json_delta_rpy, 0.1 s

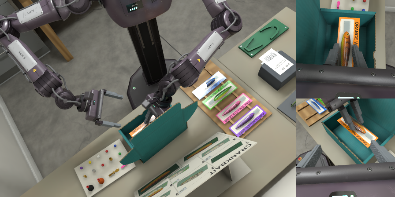R 449 -251 167, 29 73 -61, 93 -37 0, 110. L 527 -158 110, 19 -57 -80, -96 -28 -3, 29. Base. Camera 924 -131 1067, -47 1 -88, 34 92 -17

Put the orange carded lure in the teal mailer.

{"left": {"position": {"x": 0.2, "y": -0.3, "z": -15.3}, "grip": 0.23}}
